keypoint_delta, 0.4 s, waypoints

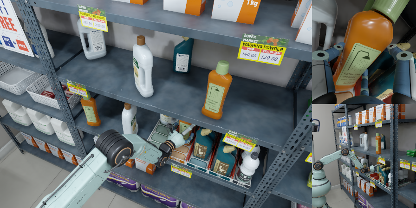R 173 920 790, 66 -1 75, 75 2 -66, 93, tips 0 -56 147, 45 29 148, -45 29 147. Base. Camera 1071, 0 69 72, 100 0 0

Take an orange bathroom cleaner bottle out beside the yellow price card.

R463466414506497491486496513t500530496i486478497m512484498 B500500500
